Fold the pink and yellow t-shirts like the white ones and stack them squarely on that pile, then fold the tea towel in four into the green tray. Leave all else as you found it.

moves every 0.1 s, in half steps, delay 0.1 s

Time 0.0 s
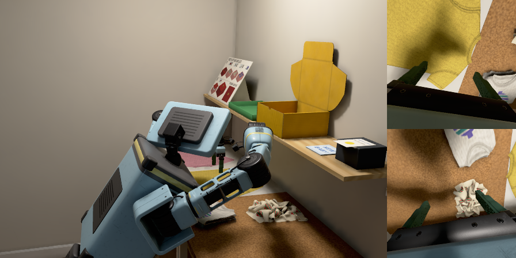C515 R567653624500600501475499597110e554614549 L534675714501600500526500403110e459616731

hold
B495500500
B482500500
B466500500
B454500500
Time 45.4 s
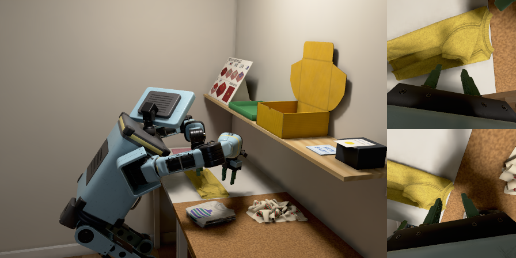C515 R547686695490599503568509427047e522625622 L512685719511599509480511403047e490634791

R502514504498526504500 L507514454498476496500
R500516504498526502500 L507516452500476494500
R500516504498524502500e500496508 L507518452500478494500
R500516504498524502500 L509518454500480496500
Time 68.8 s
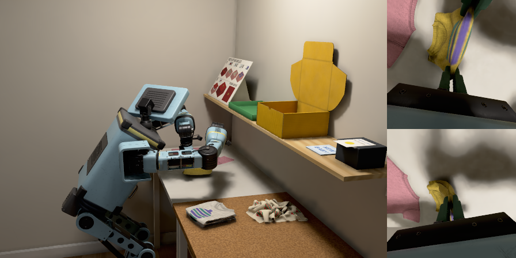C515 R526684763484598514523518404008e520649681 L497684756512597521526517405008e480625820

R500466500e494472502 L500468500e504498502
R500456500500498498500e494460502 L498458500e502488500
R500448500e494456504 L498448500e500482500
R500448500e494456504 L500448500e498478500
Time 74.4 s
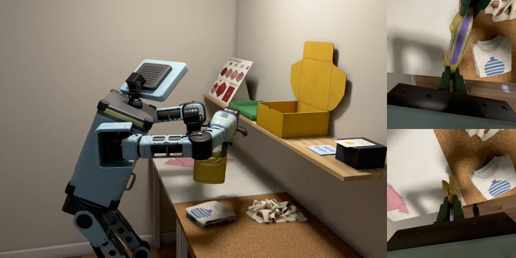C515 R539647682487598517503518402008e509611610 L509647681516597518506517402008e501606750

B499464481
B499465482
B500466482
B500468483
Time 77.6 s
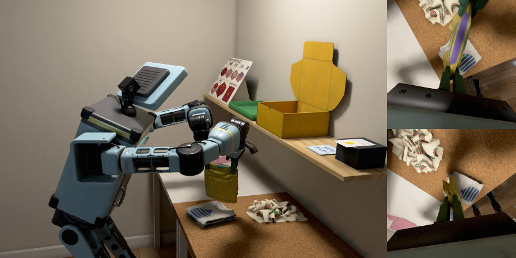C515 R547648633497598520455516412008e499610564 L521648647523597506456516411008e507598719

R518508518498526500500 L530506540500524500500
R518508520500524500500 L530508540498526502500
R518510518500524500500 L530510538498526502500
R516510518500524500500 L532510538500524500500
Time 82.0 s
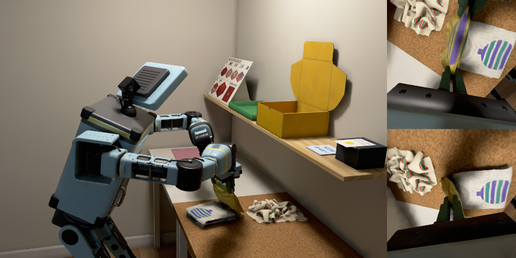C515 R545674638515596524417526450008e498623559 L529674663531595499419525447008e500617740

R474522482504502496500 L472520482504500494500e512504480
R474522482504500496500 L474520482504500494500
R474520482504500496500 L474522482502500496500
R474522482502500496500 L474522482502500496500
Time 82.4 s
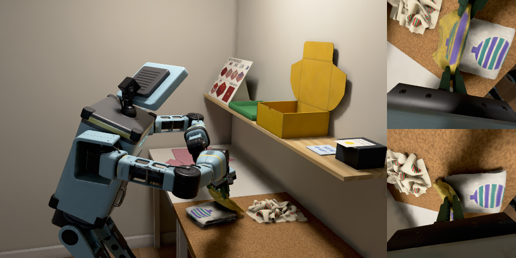C515 R539679634519595526418530451008e496626551 L523679659534594501420530447008e503619736

R474520482502500496500 L472522484504500496500
R474520482504500496500 L474520484504500496500
R474520482504502496500 L474520482502500496500
R474522484502502496500 L474520482502500496500
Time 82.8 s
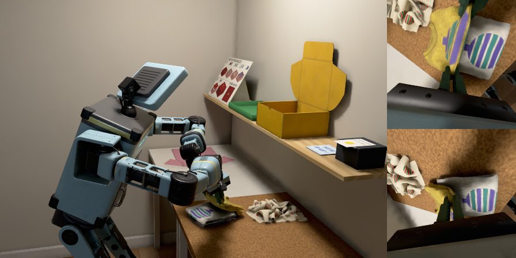C515 R533683630522593528419533452008e493629544 L517683656537593503422533448008e505622730

R476520484502500496500 L476520484504500496500
R478518484504500496500 L478520486504500496500
R478520486504500496500 L478520486502500496500
R478520486502500496500e488506480 L478518486502500496500
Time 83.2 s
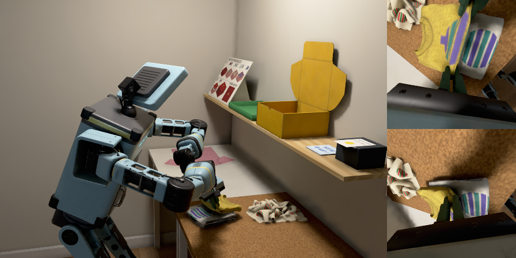C515 R528688627525592530420537453008e490632538 L512688652540591505423537448008e506626724

R480518486502500496500 L480518486502500496500
R482518488502500496500 L482518488502500496500
R482520488502500498500 L482518488502500496500
R484514490502502498500 L484514488502500498500
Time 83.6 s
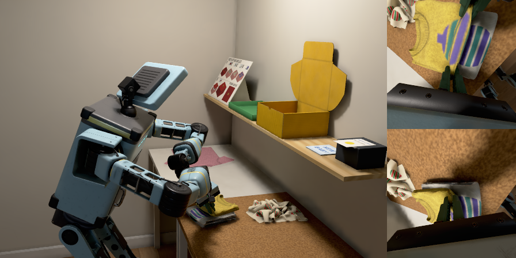C515 R523692624527591531421540453008e487634534 L508692649543590506424540448008e507629719

R484512490 L484512490e504506480
R484512490 L486512492e504504482
R488510490 L486510492
R492508494 L492506494
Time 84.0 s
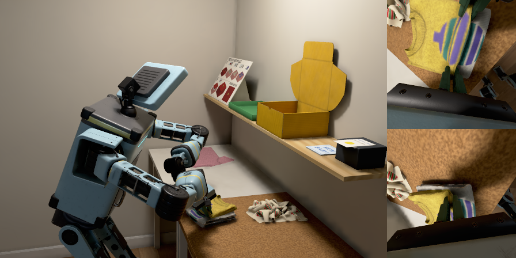C515 R520695623528591532421541454008e485636531 L504695647544590507425541448008e508631714

R496504496
hold
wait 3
R500500496 L500498498
R500496492498500502510 L500496494500500502510
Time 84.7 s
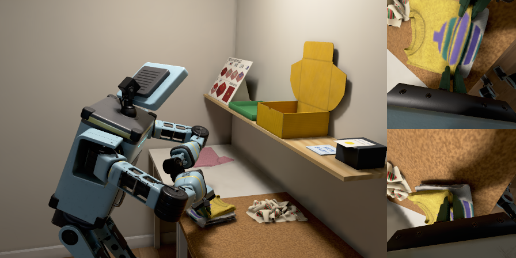C515 R519695622529590532421541454008e484637530 L504695647544590507425541448008e508632713

R498496492 L498494492
R494496492498500504517 L494494492498500504510
R492494494496498506500 L492494494496500506500
R492494496494498506510 L492496496494500508510
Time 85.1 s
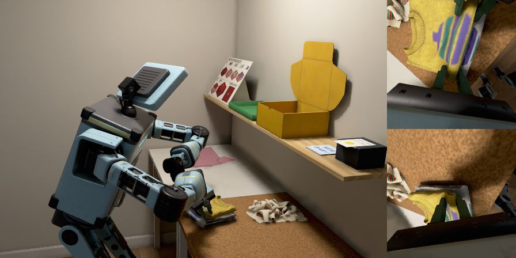C515 R518694620527591531420539454028e484636529 L503694645542590507424539448028e508632712

R492496496494500508500 L492498494494502508500
R492498494496500508510 L490498494494502508510
R492498494496500508500 L490498494496500508500
R490498492494500508510 L490498494496500506510
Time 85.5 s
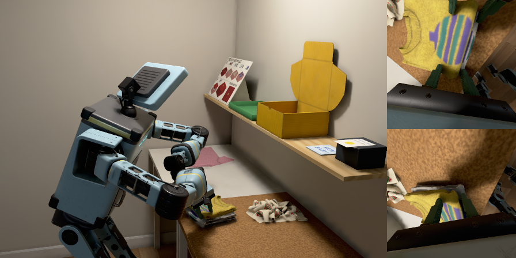C515 R517693620522594528419533452048e484635530 L501693644537593503421533447048e508632714

R490498494494498508500 L490498494494502506500
R492498494494498506504 L490498494494502508504
R494500496496500506500 L492500496496500508500
R494500496498500504500e504490502 L496500496
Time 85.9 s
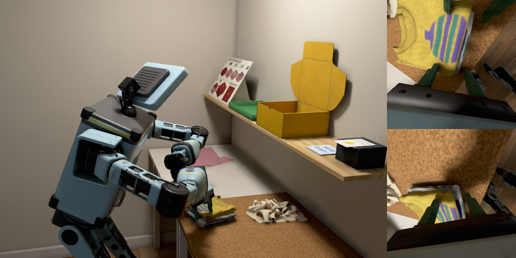C515 R515693618516596524418526450062e485633530 L499693643532595499419526447062e507633716

R496494498498500504500 L498494498498500502500
R500484500 L500484498498500502500
R500478500498500502500 L500478500498500502500
R498476500498500502500 L500476500498500502500
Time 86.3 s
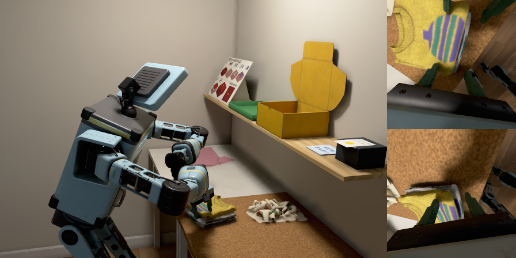C515 R514691618514596523417524450062e486631531 L498691643529596498419523446062e507632716

R500470500498500504500 L500470500498500504500
R502466500496500504500 L502466502498502506500
R508462504494498508500 L506462504496502508500
R514460510492498512500 L512460508492500510500e494472534
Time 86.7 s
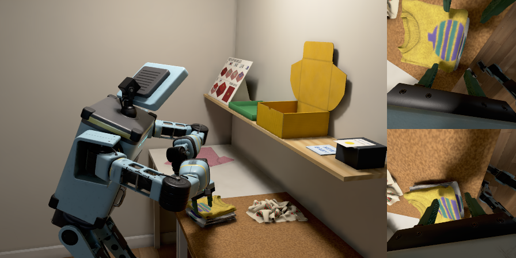C515 R514685618511597521416521449062e487628532 L498684643526596496418520447062e508629718

R524458516492500514500 L524458516492500512500
R532458522492500514500 L534458522492502514500
R538460526492500512500 L540460525492502512500
R542460527492498510500 L540462527492502510500
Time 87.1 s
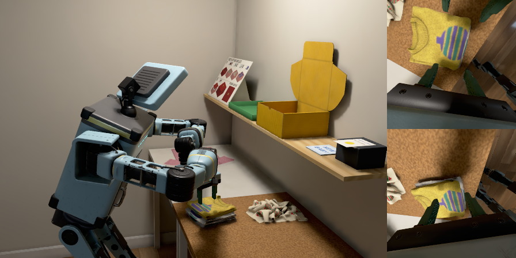C515 R519675621501599516415509448062e492622539 L503675646517598491416510446062e506623727

R538464526494498508500 L538466526492500510500
R532470522494500506500 L532470522494500508500
R520484512496500504500 L520482512
hold
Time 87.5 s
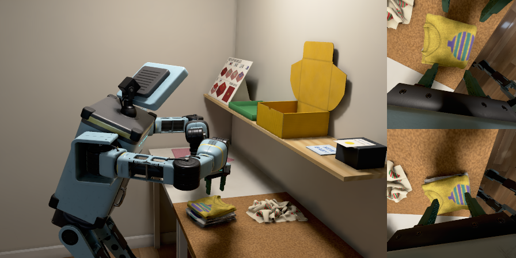C515 R527668626494599511415501447062e496617550 L511668651510598485415500447062e502620736

hold
hold
hold
hold
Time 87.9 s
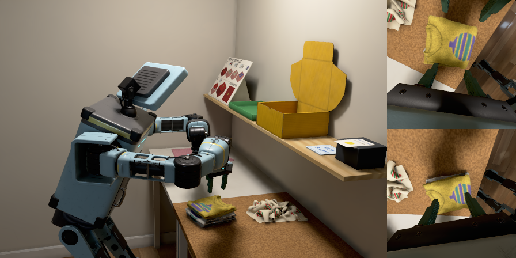C515 R528667626493599510415500447062e497617552 L512667651510598485415500447062e502620736

R494498494500498500500 L502498504502508500500
R488496488500496498497 L504496508504514500497
R486494484498492498500 L504494512504518500500
R484492482498492498497 L506492512504520500500
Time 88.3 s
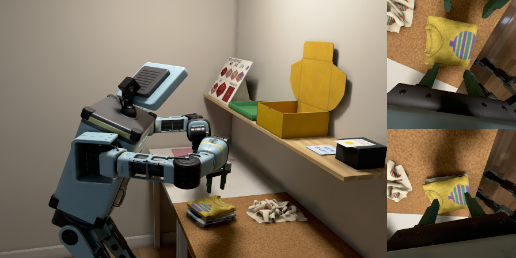C515 R526666625494599510417501445059e496617550 L513666653509599486412501453059e502620737

R482492482498492500500 L506492514504522500500
R482492480498490500500 L506492514504522500497
R482492480498490498500 L508492514506524498500
R480490480498490498496 L508490514506526498500
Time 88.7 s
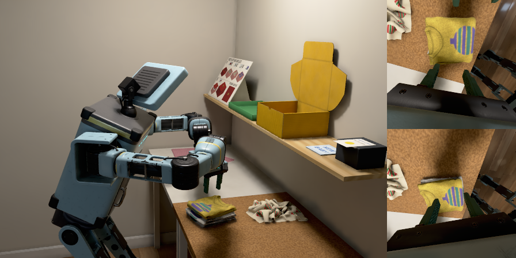C515 R522665621494600508421500439058e495616546 L514665656507599488405503468056e501619738

R478490480496488498500 L508490516506528500500
R480490480496488498500 L508490518506530500495e496486506
R480490480498488498500 L510490516506530498500
R480490480498488498495 L510490516506530498500
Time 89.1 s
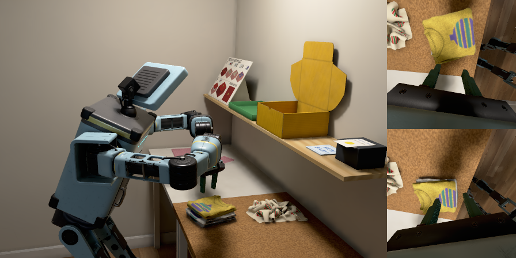C515 R518662617496600505426500432054e493614542 L516662659506599491401505490051e501616739

R482490482496486496500 L510492516508532500500
R484490484496486496500 L512490516508534500496
R486490486498486498500 L512490514506534498500
R488490488498486498496 L512492514506534498497
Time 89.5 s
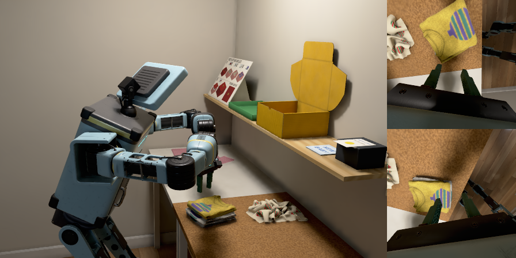C515 R514660613498600503434501425049e492612538 L519660662505600495401505515047e500615740

R490490490496486498500 L514492514508534498500
R494492494496486498500 L514490512508534498500
R498492498498486498500 L514490510506536500500
R500492500500486498500 L516492508502536500500
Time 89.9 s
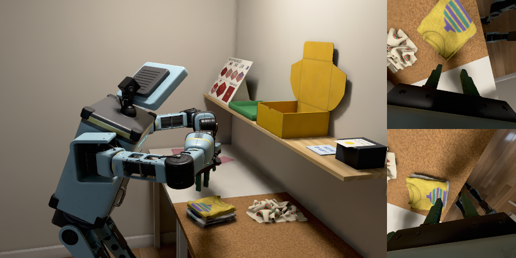C515 R512658611500600500442500418045e491611537 L522658665505600499409505541044e500613740

R500492500500484500500 L516492508502536500500e498490504
R500492500500484500500 L514492508502536502500
R500492502500486500500 L514492508502536502500
R498492504500486500500 L514494508500536500500
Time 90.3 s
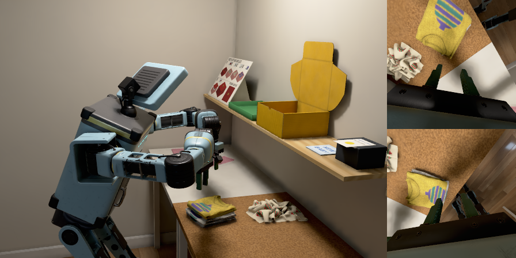C515 R512656611500600500452500412045e491610537 L525656667504600499424503564044e500612740

R498494504500484500500 L516494508500534500500
R498494506500484500500 L516492506500534502500
R500494506500486500500 L514492506502534502500
R500492506500486500500 L514494506502534500500
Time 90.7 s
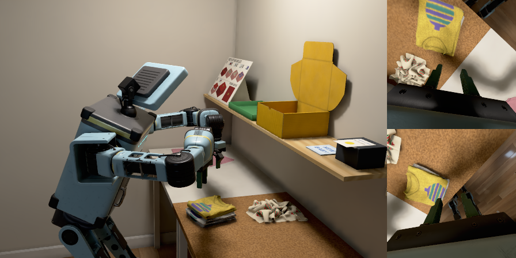C515 R511655612500600500462500407045e491610538 L528655668503600499443503582044e500612740

R498494506500486500500 L514494506500534500500
R496494508500486500500 L514494506500532502500
R498496508500486500500 L514496506502530502500
R498496508500488500500 L514496504502530500500e502492496
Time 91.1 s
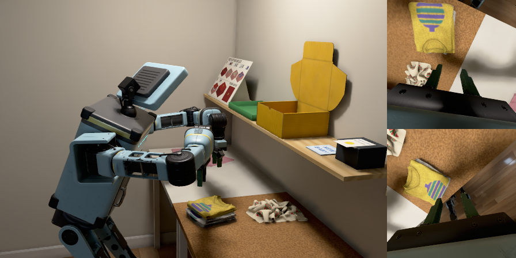C515 R511654614500600500473500404045e492609539 L531654670501600499465501594044e500612740

R498496508500488500500 L512496504500528500500
R498494510500488500500 L512496506500526500500
R498496510500488500500 L510496506500526502500
R498498510500490500500 L512496504500524502500
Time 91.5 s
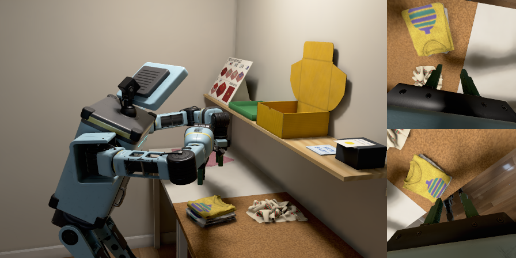C515 R511653616500600500482500402045e493609541 L534653671501600499486501599044e501611739

R498498510500490500500 L510498502500522500500
R496498510500492500500e502490508 L510498502502520500500
R496496508500492500500 L508498504502518500500
R498498508500494500500 L506498504500516500500
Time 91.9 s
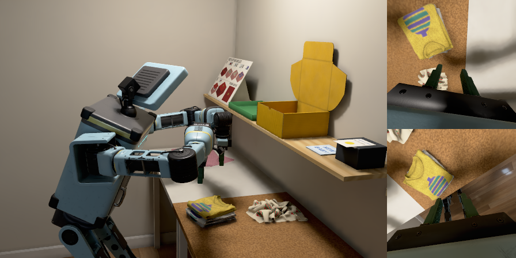C515 R510652618500600500489500401045e493608542 L536652671500600500503500600044e501611738

R500500506500496500500 L504500502500510500500
R500500502
hold
hold
hold
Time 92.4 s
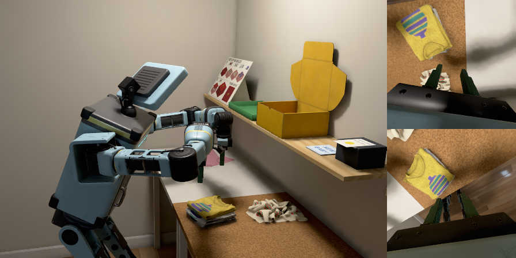C515 R510652619500600500491500400045e494607543 L537652671500600500509500600044e501611738

hold
B500501501
B500504502
B500508504
B500512505
B499515507
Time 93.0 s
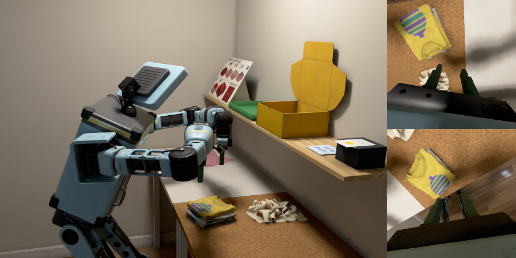C515 R510652621500600500492500400045e494607546 L537652674500600500508500600044e501611740

B499518508
B499520510
B499523511
B499526513
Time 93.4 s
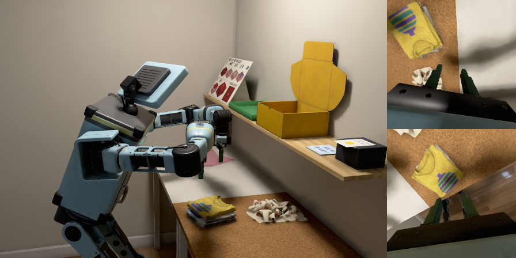C515 R511652631500600500494500400045e497607555 L536652684500600500506500600044e499611750

B499528514
B499530515
B499532515
B499534516
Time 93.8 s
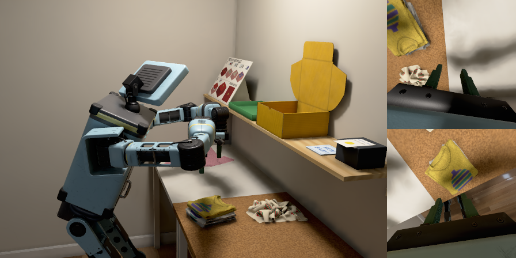C515 R512652647500600500498500400045e501607571 L535652702500600500501500600044e494611766

B499536517
B499537518
B498538519
B498539519
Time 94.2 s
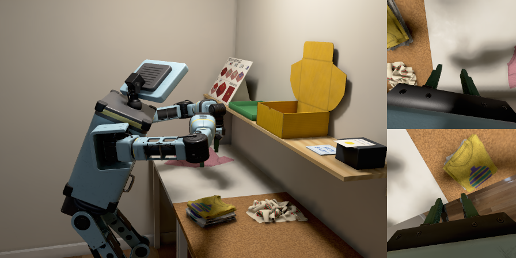C515 R512652668500600500504500400045e505607592 L532652724500600500496500600044e488611786

B498539519
B499539518
B499539519
B498539519
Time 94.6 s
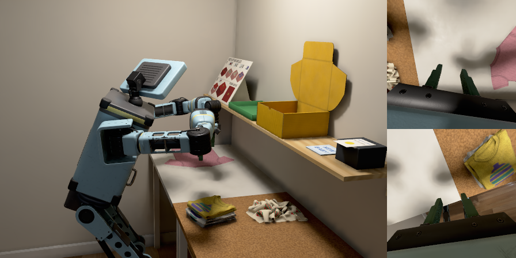C515 R510652691500600500509500400045e508607614 L527652748500600500490500600044e480611807

B498538518
B499536517
B499535517
L502500498 B499534517
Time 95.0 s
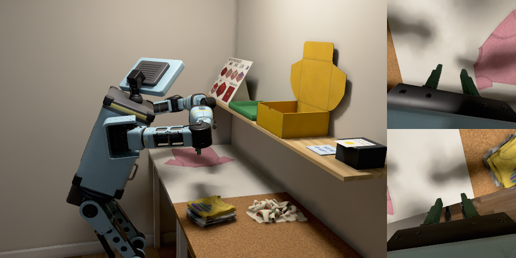C515 R508652714500600500515500401045e510607636 L522652771500600500485500599044e471611828

B499532516
B499530514
B499528513
B499525512
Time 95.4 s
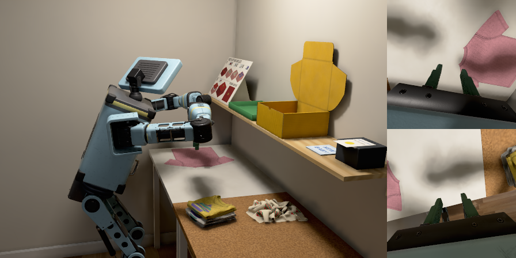C515 R505652733500600500520500402045e510607656 L516652791500600500480500598044e463611845

B499523511
B499520510
B499517509
B500514507
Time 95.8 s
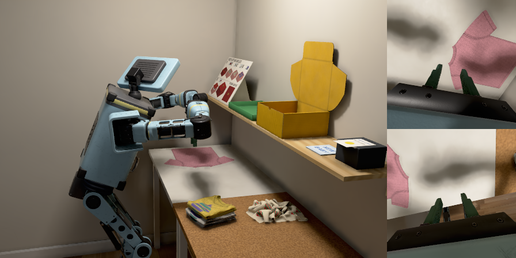C515 R502652746500600500523500403045e510607669 L511652805500600500477500597044e456611856

B500511505
B500508503
B500504502
hold
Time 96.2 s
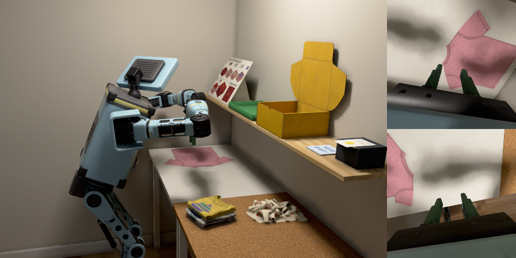C515 R501652753500600500525500403045e510607676 L509652811500600500475500597044e453611862

hold
hold
hold
hold
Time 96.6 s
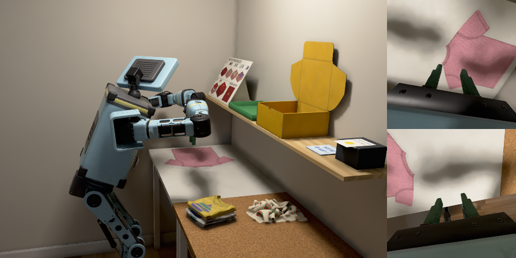C515 R500652753500600500525500403045e510607676 L509652811500600500475500597044e453611863

R500504500 L500504500
R500514500e504522502 L500514500e506532500
R500528500500500502500e510546504 L500530500500500502500e512562500
R500542500e512562506 L500544500e514580500
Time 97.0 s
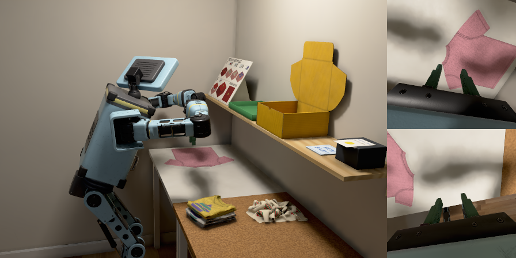C515 R500653753500600500525500403045e510609676 L509653812500600500475500597044e453614863

R500546500e512564506 L502546500e512580500
R500550500e510564506 L500550500e510578500
R500546500e510560506 L500546500e510570500
R500542500e508556506 L500542500e508562500
